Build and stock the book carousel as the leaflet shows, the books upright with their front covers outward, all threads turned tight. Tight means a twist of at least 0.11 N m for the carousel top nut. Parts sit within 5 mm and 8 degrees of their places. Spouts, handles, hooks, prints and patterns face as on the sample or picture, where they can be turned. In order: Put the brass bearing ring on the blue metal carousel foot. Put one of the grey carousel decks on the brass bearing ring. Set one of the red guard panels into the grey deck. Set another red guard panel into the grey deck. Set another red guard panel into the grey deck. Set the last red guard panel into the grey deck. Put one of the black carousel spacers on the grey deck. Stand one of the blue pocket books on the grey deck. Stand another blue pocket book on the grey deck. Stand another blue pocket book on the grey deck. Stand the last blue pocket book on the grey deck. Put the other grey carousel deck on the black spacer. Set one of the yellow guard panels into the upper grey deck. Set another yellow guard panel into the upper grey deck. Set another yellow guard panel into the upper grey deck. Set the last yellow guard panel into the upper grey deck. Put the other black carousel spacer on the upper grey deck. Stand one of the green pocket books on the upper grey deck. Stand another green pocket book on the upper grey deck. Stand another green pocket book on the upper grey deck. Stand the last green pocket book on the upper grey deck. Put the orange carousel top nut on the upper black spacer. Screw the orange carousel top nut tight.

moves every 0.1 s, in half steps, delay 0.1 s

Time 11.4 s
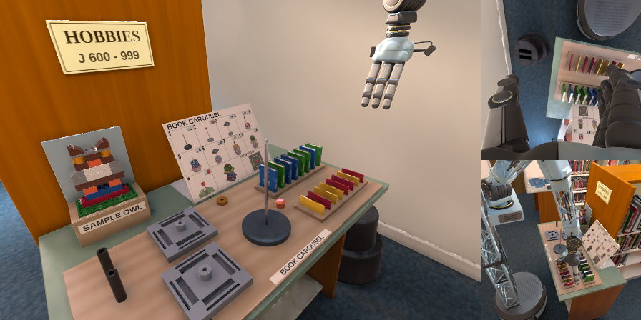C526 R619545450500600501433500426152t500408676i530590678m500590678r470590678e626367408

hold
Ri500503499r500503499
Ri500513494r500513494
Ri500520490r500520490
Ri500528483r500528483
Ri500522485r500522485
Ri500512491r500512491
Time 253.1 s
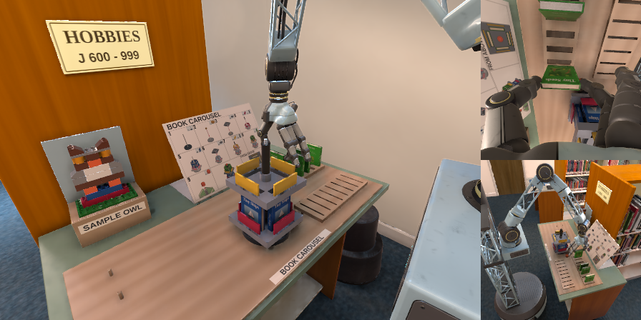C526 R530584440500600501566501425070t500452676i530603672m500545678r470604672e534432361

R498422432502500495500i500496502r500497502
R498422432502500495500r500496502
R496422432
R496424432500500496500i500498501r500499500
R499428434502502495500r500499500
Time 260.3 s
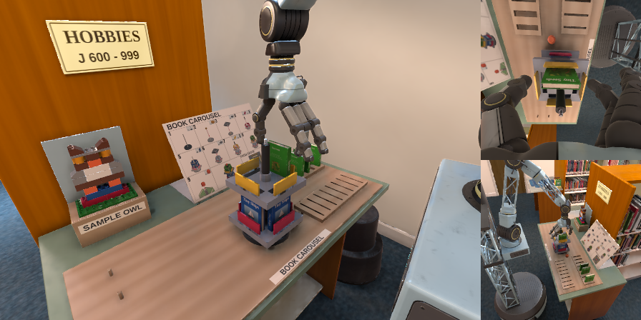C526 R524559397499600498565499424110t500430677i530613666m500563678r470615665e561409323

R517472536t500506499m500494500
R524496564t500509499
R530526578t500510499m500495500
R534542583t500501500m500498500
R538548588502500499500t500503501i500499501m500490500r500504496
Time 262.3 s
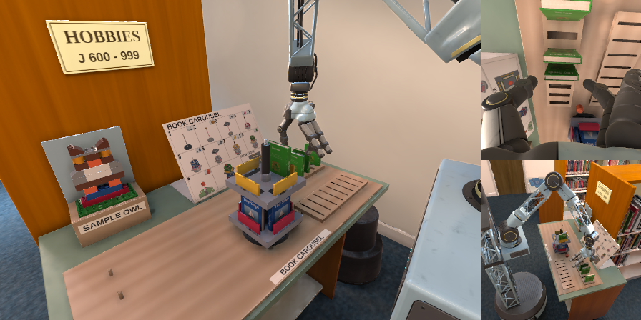C526 R553591463500600500565500424088t500443676i530620661m500554678r470625657e537442380

Ri500503497
hold
R501508497
R501520493
R503532490500498500500
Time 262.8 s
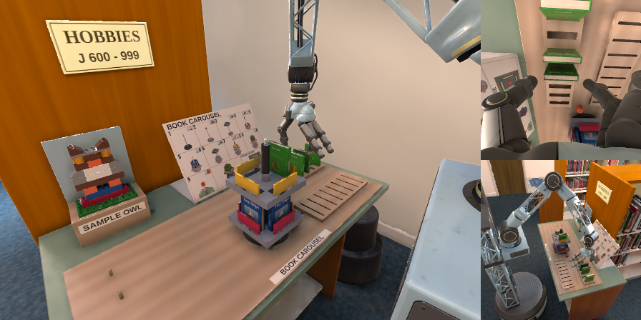C526 R553592462500600500565500424088t500443676i530624657m500554678r470625657e537442380

R501534493m500499500
R500532496t500503500m500496500
R499530498t500507500m500493500
R500522500t500510500m500490500
R502510499t500512500m500490500
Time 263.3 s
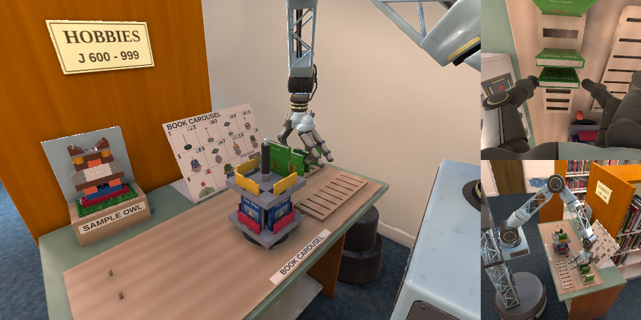C526 R553600461500600500566500425080t500446676i530625657m500550678r470625657e537445384

Rt500505500m500495500
Ri500499501m500494499r500499501
Rt500510498i500494505m500483497r500495504
Rt500518497i500493506m500472494r500493506
R500500500t500521496i500492506m500470493r500493506
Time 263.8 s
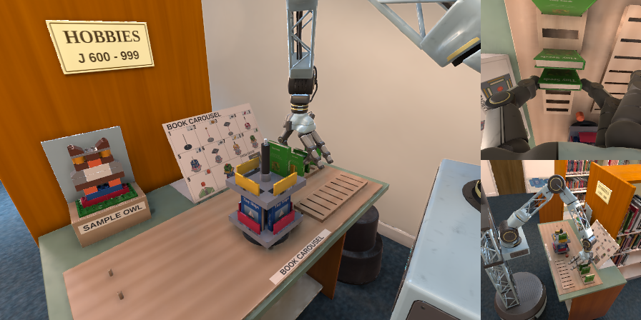C526 R553601461500600500566500425071t500450676i530622659m500544678r470622659e537446384

R500488500t500522496i500492506m500469492r500492506
R500470500i500492506r500492506
R498448494500496500500i500492505r500492506
R491436489500492500500i500492505r500492505
R475430471502478499500i500492505r500492505
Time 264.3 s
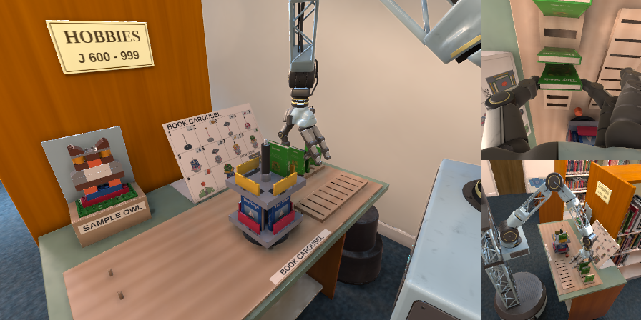C526 R553594461500600500567500426070t500451676i530609668m500544678r470611668e537443381

R456432451502464499500i500492505r500493504
R444434437501452497500i500492505r500493504
R438440433501448497500i500493504r500494503
R437442431501448497500
R437440431502448499500r500496502
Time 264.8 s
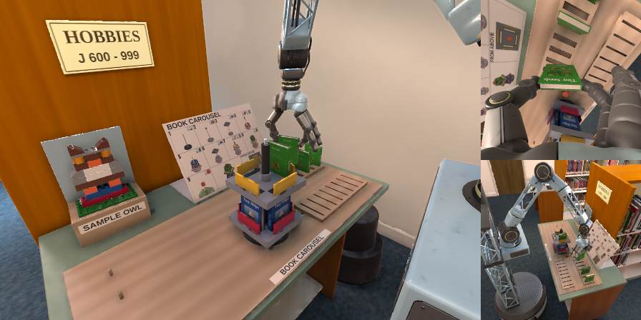C526 R540577447501600502589500455070t500451676i530599675m500544678r470600674e541429363

R441438431502448499500r500496502
R443438430502448499500
R441438431502450499500
R440440432502448499500
R438442433503448501500
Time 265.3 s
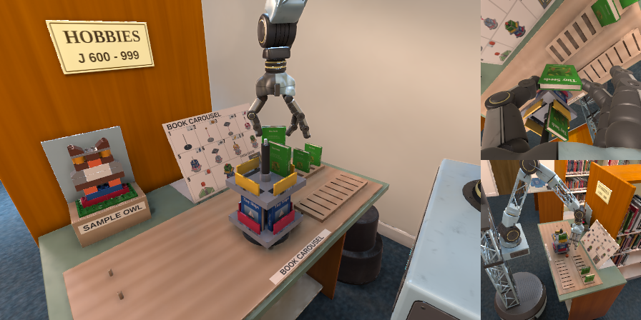C526 R524561429500600505600500500070t500451676i530597676m500544678r470596676e550417344

R434444434503448501500
R433446432500450500500
R436448429500448500500
R452454425496450500500
R476462415492452497500
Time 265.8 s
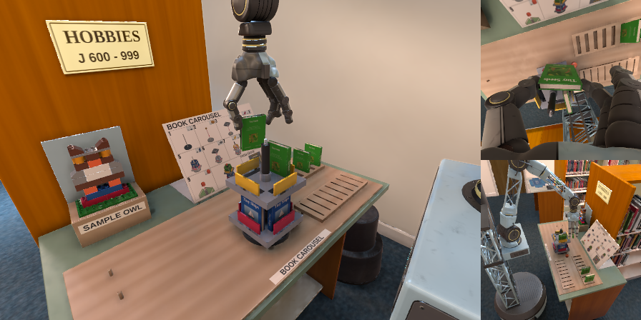C526 R509548413498600507591499541070t500451676i530597676m500544678r470596676e562410331

R493486430490464496500
R501516454491478495500
R502528480
R501518493497498499500
hold
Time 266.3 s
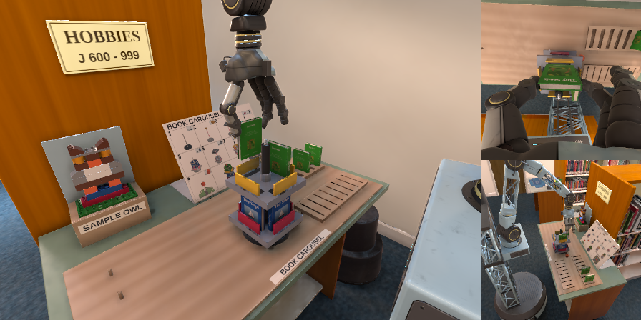C526 R506547398500600501577499564070t500451676i530597676m500544678r470596676e567408327

hold
hold
hold
hold
R500502500
R497508499
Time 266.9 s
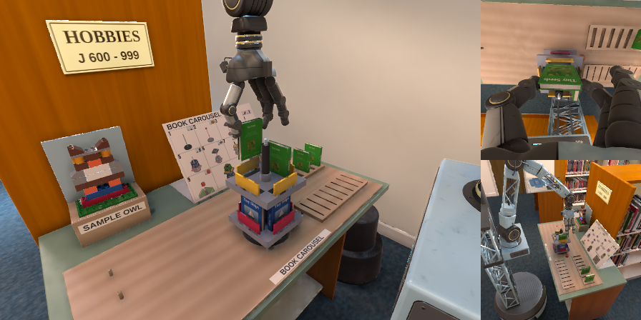C526 R506547398500600500577500564070t500451676i530597676m500544678r470596676e567408328

R497510499
R497510499
R497510499
R497510497498498501500
R497510497
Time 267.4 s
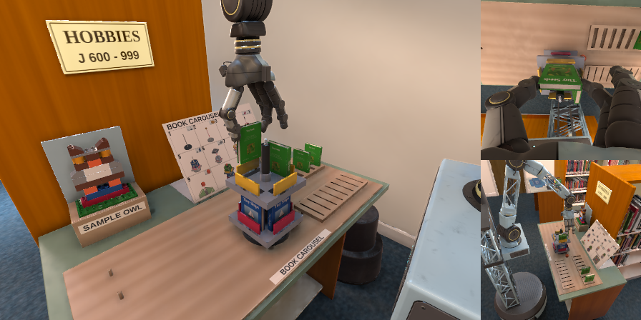C526 R505550398500600500577500564070t500451676i530597676m500544678r470596676e565408328

R497510499
R499512498
R499512498
R500512500
R500510500
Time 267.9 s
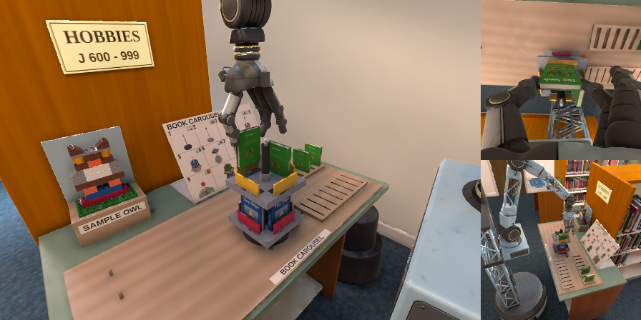C526 R505553397500600499576501565070t500451676i530597676m500544678r470596676e563409329

R500510500
R500510500
R500510500
R500510500
R500512500
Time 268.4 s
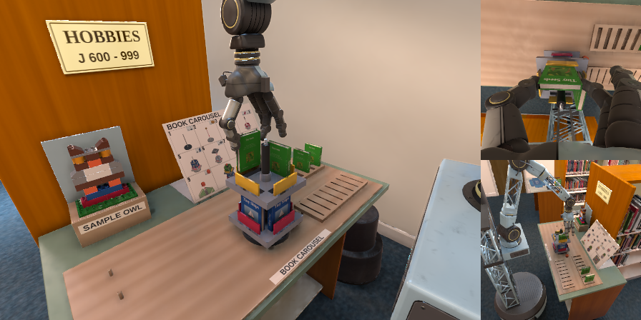C526 R505556397500600500576500565070t500451676i530597676m500544678r470596676e561410330

R500512500
R500512500
R500510500
R500510500
R500510500
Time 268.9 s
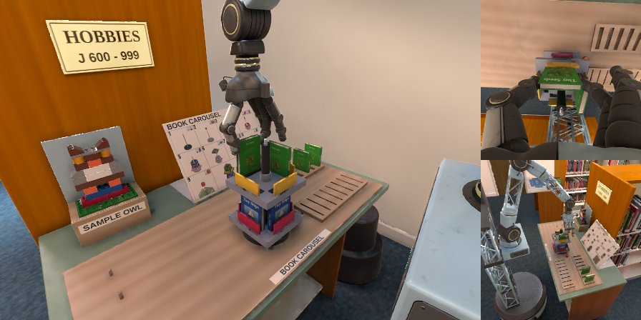C526 R505558397500600500576500565070t500451676i530597676m500544678r470596676e559411331

R500510500
R500512500
R500500500
hold
hold
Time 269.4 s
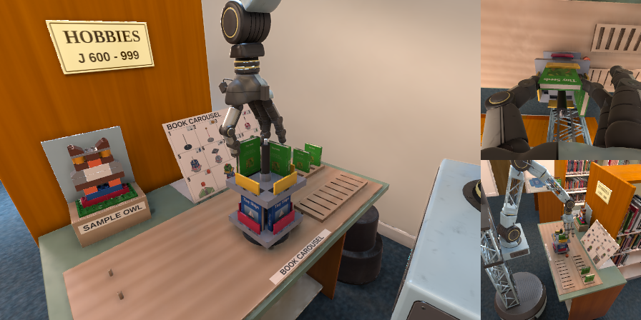C526 R505560397500600500576500565070t500451676i530597676m500544677r470596676e558411331

hold
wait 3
R500502500
R500504500
R500508500
R502510499
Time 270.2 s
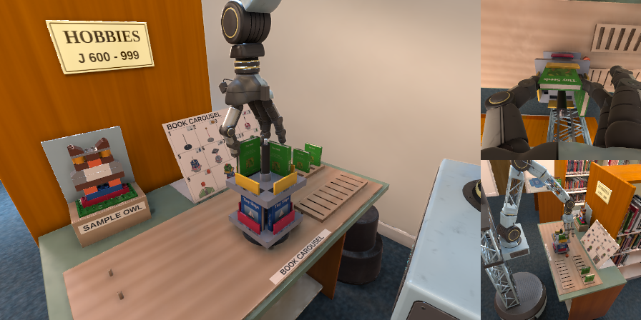C526 R505560397500600500576500565070t500451676i530597676m500544677r470596676e558411331

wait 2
R501508502
hold
Rt500517498i500499500m500475495r500499500
Rt500507499m500490499
Rt500499500i500501500m500500501r500501500
R500506500i500501500m500501500r500501500
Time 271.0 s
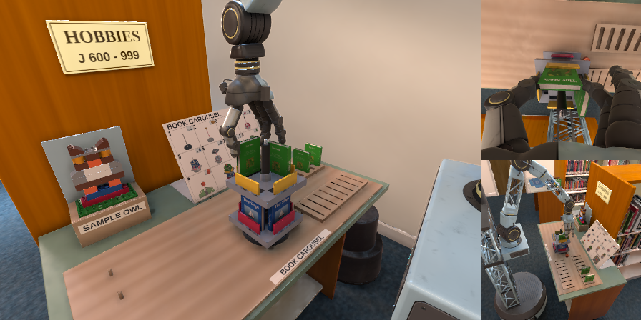C526 R505560397500600500576500565071t500451675i530596676m500545677r470595676e558411331

hold
Rt500499500
Rt500497500m500501500
Rt500493500i500508496m500507500r500508496
Rt500489500i500515491m500512500r500516491
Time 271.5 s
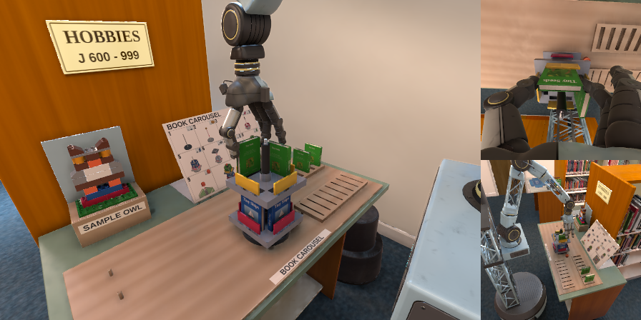C526 R505561397500600500576500565075t500448676i530598676m500547677r470596676e557411331

Rt500489500i500515491m500513500r500517490
Rt500489500i500513491m500512500r500514490
R500490500i500511491r500511491
R503470501i500509492r500511491
R510456513500508500500t500508500i500509493m500494500r500509493
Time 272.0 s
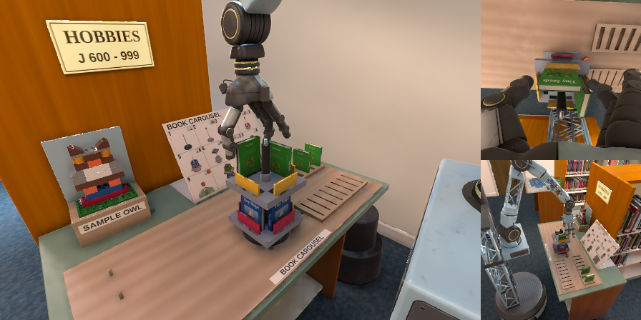C526 R505560397500600500576500565105t500434676i530617663m500563678r470617663e558411331

R523454534500522500500m500494500
R535476559500536500500t500507500m500494500
R548508575500544500500t500502500m500495500
R557534580500550500500
R561542581500550500500
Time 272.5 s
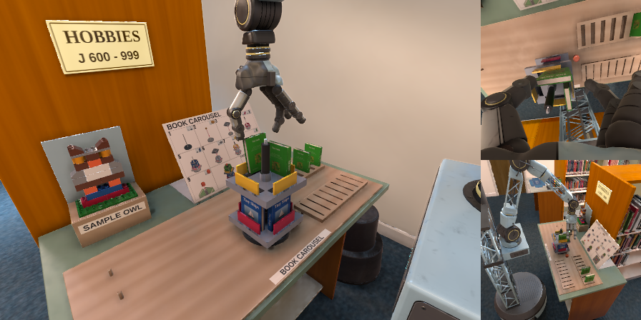C526 R512553408499600500589501546092t500441676i530625657m500557678r470625657e561410333

R565542579502550499500t500498500
R569542578501548497500t500503500i500498502m500493500r500499501
R566544577501548497500t500505500i500495504m500490500r500496503
R564544577502548499500t500501500i500500499m500501500r500500499
R562544578502550499500t500501500i500501498m500503500r500501499
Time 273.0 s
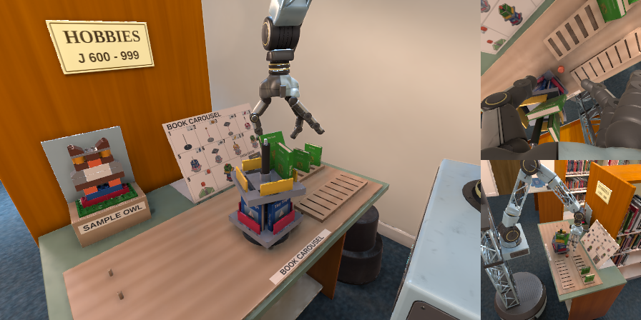C526 R530566430500600500600500499082t500443676i530622660m500548678r470622659e551417346

R562544578500550500500i500504497m500506500
R562546576500548500500
R563546576502548499500
R563544576502548499500
R564542577502548499500
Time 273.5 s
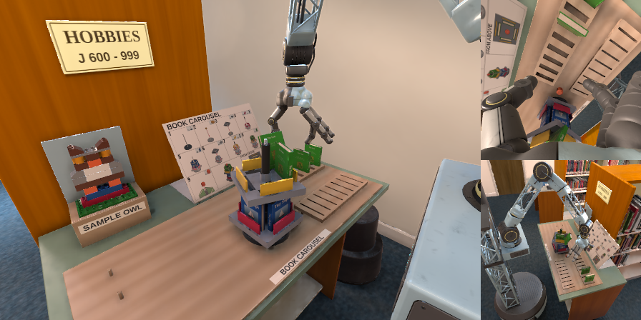C526 R545576448500600499592500460088t500443676i530626656m500554678r470624657e544427363

R563544576502548499500
R559548571500544500500
R546550555500534500500
R527550534502520499500
R512536513502510499500
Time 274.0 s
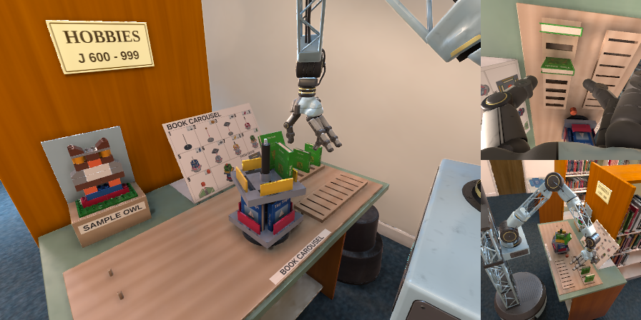C526 R561590467500600499568499426088t500443676i530625657m500554678r470624657e540441382

R501516502
hold
hold
R497478497500498500500t500499500m500502500
R492456492499492503500t500497500m500504500
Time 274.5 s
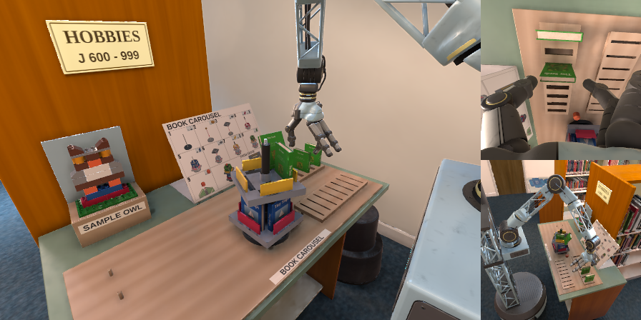C526 R561593468500600499566500425088t500443676i530625657m500554678r470624657e540445386

R479436476496480506500
R464432461492466508500t500498500
R449436445487454510500
R442442437484446513500
R440444438481446512500
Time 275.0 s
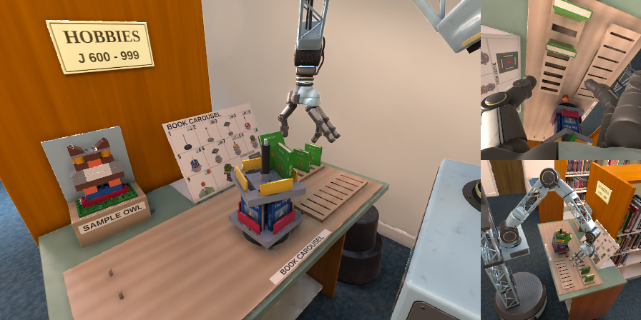C526 R553577459495600492584500445093t500441676i530625657m500557678r470624657e545435377

R441442440480448510500
R438442439479448507500
R437442437479446507500
R437444437476446504500
R435444436475446502500
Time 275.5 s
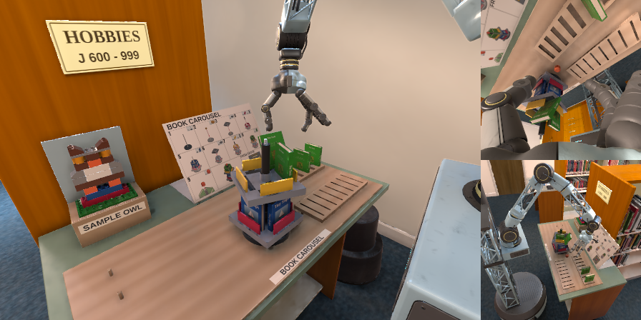C526 R537562443496596474599501490094t500441676i530625657m500557678r470624657e549427368

R433446437476446499500
R435446436478446498500
R438446439477448497500
R443450446479454496500
R455472458484464493500
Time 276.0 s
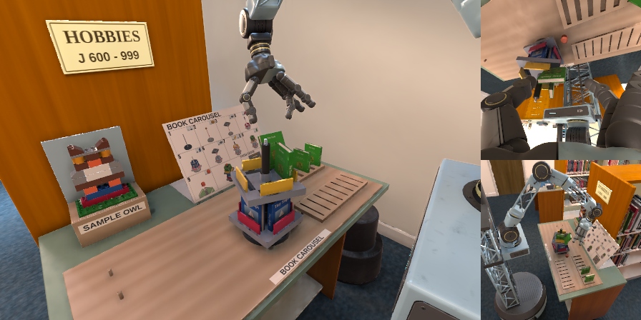C526 R521548426515590458593502536094t500441676i530625657m500557678r470624657e546426362

R468496470490476496500
R483508485493488499500
R496506495496496500500
hold
hold
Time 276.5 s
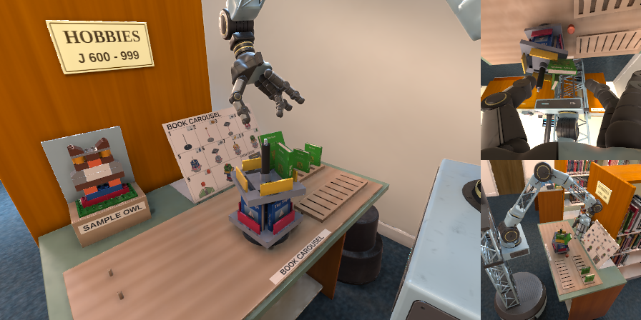C526 R516547421524586455587502550094t500441676i530625657m500557678r470624657e542427361

hold
R504512494t500502500m500497500
R509526490499502498500t500503500i500499500m500495500
R510534487t500508500i500497502m500488500r500496503
R510532487497502499500t500499500i500501499m500499500r500500499
R510530487497502499500t500500501i500503497r500501499
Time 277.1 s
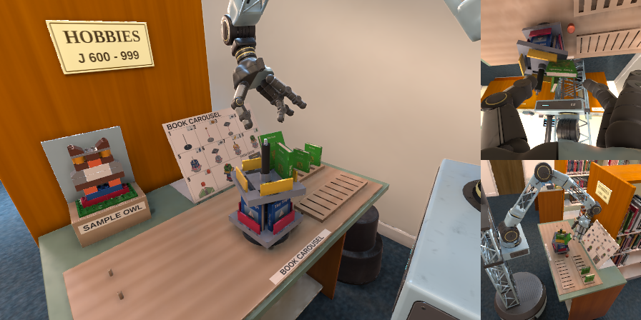C526 R517551419524586454587502549086t500443676i530621660m500552678r470623658e541428362

R510528487t500498500i500503497
R506524489i500505496
R504520490t500501500m500497501
R505520491t500504500m500494501
R505520491t500508500m500490500
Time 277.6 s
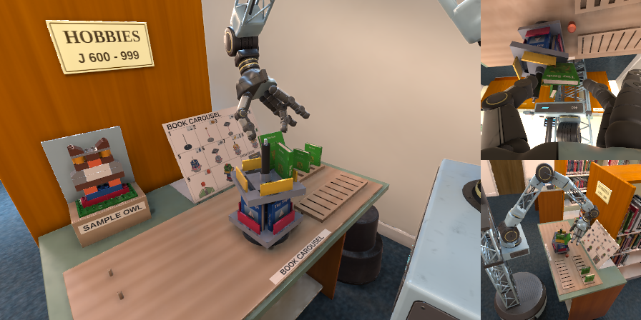C526 R519558416524585453588502548087t500443676i530621660m500553678r470625657e540429363

R502512495t500511500m500489500
Rt500511500i500502498m500495500
Rt500500499m500499500
Rt500506499i500499500m500486498r500497503
Rt500512498i500497503m500473494r500493506
